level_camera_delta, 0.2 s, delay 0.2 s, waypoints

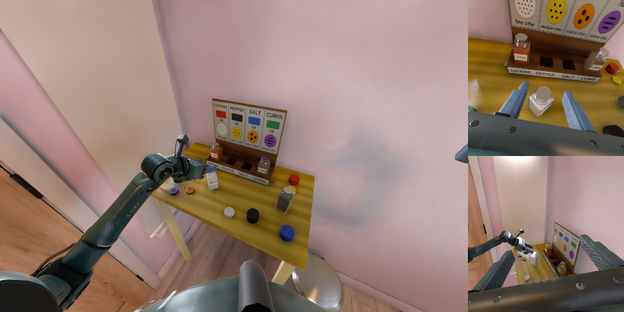R 281 76 159, -67 7 74, 70 -28 66, 110. L -105 395 443, 45 58 68, 84 0 -55, 58. Base. Camera 1444, 0 62 79, 100 0 0

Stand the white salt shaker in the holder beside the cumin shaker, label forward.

L504517506500500500500 B500500500
